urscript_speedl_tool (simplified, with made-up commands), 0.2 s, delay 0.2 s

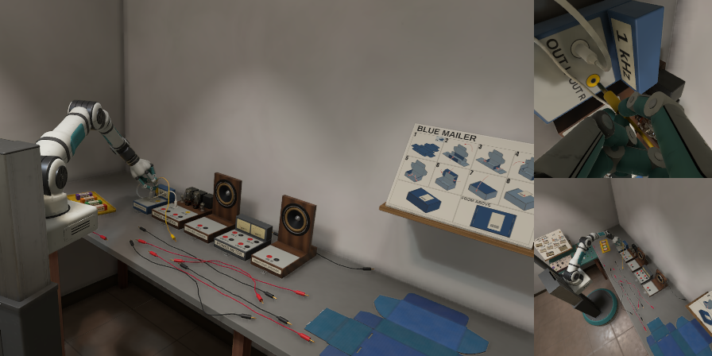R -477 665 1841, 59 77 23, 79 -51 -32, 21, tips 0 23 110, 7 -4 143, -16 -18 82, -7 6 144, -16 -5 147. Base. Camera 787, 3 30 95, 100 -9 0

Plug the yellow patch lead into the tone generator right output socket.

speedl(in_tool([-0.002, 0.002, 0.001, 0.00, 0.00, 0.00]), a=5)
rq_move(223)
set_thumb([0.000, 0.000, 0.000])
set_index([0.000, 0.000, 0.000])
set_middle([0.000, 0.000, 0.000])
set_ring([0.000, 0.000, 0.000])
set_little([0.000, 0.000, 0.000])
set_base([0.000, 0.000, 0.00])
